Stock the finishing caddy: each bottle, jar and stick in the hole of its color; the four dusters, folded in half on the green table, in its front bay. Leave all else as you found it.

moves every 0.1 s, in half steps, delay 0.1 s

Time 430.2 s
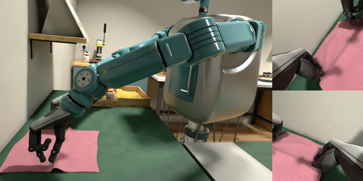C513 R447579418506591460401502488001t515535624i516558625m507544574e491522509 L455579371503598483599498511001t515465625i516441625m506456574e542499375

R503510500t500489500i499511500 L503510500t500510500i499490500
R504514501t500484500i499516500 L504514501t500515500i499485500
R504514501 L503514502t500513500i500487500
Rt500492500i500507500 Li500492500
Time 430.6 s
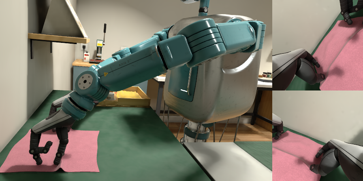C513 R447580418506591460401502488019t516523624i515572625m507544574e492523509 L456581371503598483599499511019t515477625i515429626m506456575e543500375

Rt499494500 Lt500505500
Lt500505500
R499502502t498497500 Li500499500
Rt497498500 Lt500505500
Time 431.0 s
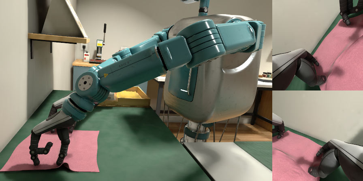C513 R448581418507591460401502488028t517517624i515576625m507544574e492523509 L456581371503598483599499511025t516480624i515425625m506456575e542500375

hold
Lt499505500i500498500
hold
R500502500t496500500 L501504498
R500504500
Rt496501500 L501506498
R500504500
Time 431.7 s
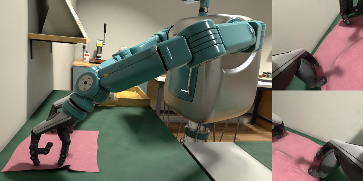C513 R448581418507591460401502488029t516516624i515576625m507544574e492523509 L456581371503598483599499511028t516483624i515424625m506456575e542500375

R498504499t496500500 Li499498500
Rt498500500
R500504497t501501500 L501508498t498503501
hold
hold
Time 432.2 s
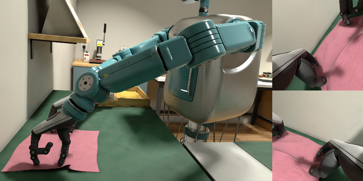C513 R448581418506591460401502488028t514517624i515576625m507544574e492524509 L456581371503598483599499511028t515483624i515424625m506456575e542500375

Rt501501500i500501500 Lt499502500i500498500
R501506498500500500500t501501500
hold
Rt501501500i500502500
R500504497
Li501499501
Rt502501500i500501501
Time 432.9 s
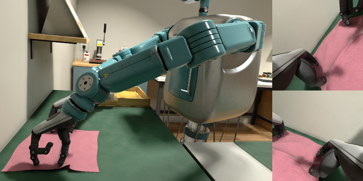C513 R448582418506591460401502488027t514517624i515576625m507544574e492524509 L456581371503598483599499511028t515483624i515423625m506456575e542500375

hold
Rt501500500
Li500499500
Rt499499500i499502500
Ri499503500 L501508498500500500500
L501506498500500503500
Ri500503500 L502508497
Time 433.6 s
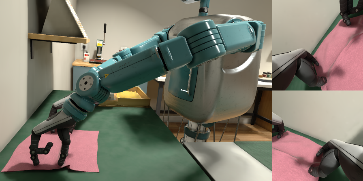C513 R448581418506591460401501488027t515517624i515575625m507544574e492524509 L456581371502598483599500511028t515483624i515424626m506456575e543500375

hold
Li500501500
hold
Ri500503500
hold
Lt500501500
Ri500503501
Rt500505500i500497500 L500506497t500496500i500506499
R498504499i500496500 Li500506500
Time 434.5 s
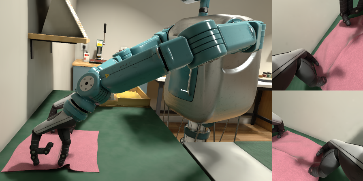C513 R448582418506591460401501488027t515517624i515576625m507544574e492524509 L456581371501599483599501511028t515483624i515423626m506456575e543500375

R497504498t500505500i500495500 L497506498t500496500
R497504498t500504500 L495508497t500495500i500504500
R497504498t500504500i500495500 L495506497i500506500
R498506496t500504500i500495500 Lt500495500
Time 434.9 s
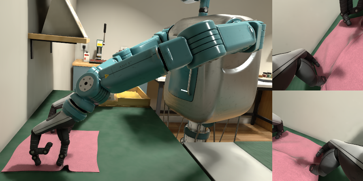C513 R447581418506591460401501488020t515523624i515573625m507544574e492524509 L455581371501599483599501511024t515482625i515429626m506456575e543501375

R498506496t500504500i500495500 L495506497t500494500i500506500
R500504497t500504500i500495500 L497508498t500494500i500507500
R500506497t500505500i500494500 L497508498t500494500i500507500
Rt500505500i500494500 Lt501493499i501508499
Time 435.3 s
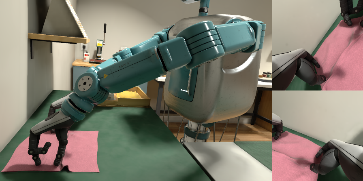C513 R446581418506591460401501488014t516527625i515569626m507544574e493523508 L454581371501599483599501511017t514477625i515434626m506456575e542501375

Rt499504500i500493500 Lt501493499i501509499
R504506498t499504500i500492499 Li501509499
R504506498t500505500i501491499 L504508498500500497500t500496500i501509499
Rt500505500i501490499 Li501504499
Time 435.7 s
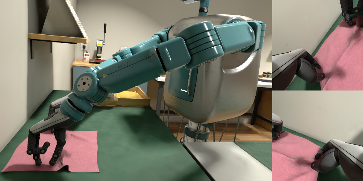C513 R446581418505591460401501488007t515532625i515566626m507544574e493523508 L454581371500599483599502511008t515470624i515437627m506456575e542501376

Rt500505500i501491499 Lt500497500
Rt500505500i501490499 Lt500496500
Rt500505500i501491499 Lt500496500i500503499
Rt500506500i501490499 Lt500496500
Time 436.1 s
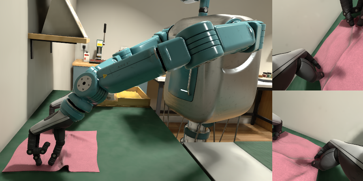C513 R446581418505591460401501489000t515538625i516561627m507544574e493523508 L454581371501598482599501511004t515466624i516437627m506456575e542501376

Rt500507500i501489498 Lt500496500
Rt500507499i501493498 Lt500496500
Rt500505499i501493498 Lt500496500
Rt500509496i502486496m500500499 Lt500496500
